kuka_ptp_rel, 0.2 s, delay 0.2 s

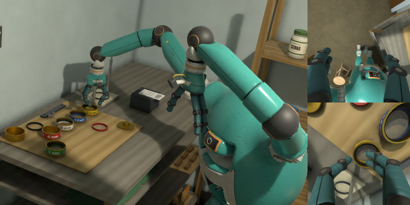R joints 68 123 -90 80 128 -61 -25, 251 -719 862, -4 0 -100, 98 -20 -4, 32, tips 0 -25 145, 12 24 146, -12 24 146. L joints 140 60 -67 90 -57 115 -18, 424 120 1204, 0 0 -100, 0 -100 0, 126, tips 0 75 145, 12 -74 147, -12 -74 147. Torso joints 410. Base. Camera 1266 1095 1774, -55 -74 -39, -83 54 15

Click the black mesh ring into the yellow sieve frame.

R: PTP_REL {A1 -0.12, A2 0.29, A3 -0.55, A4 0.62, A5 0.21, A6 0.76, A7 -0.20}
R: GRIP(26.1)
R: SET_thumb({thumb_x 0.0, thumb_y -6.7, thumb_z 2.4})
R: SET_index({index_x 0.0, index_y 4.5, index_z 1.8})
R: SET_middle({middle_x 0.0, middle_y 5.1, middle_z 1.8})
L: PTP_REL {A1 0.03, A2 0.16, A3 0.06, A4 0.22, A5 0.10, A6 -0.01, A7 0.11}
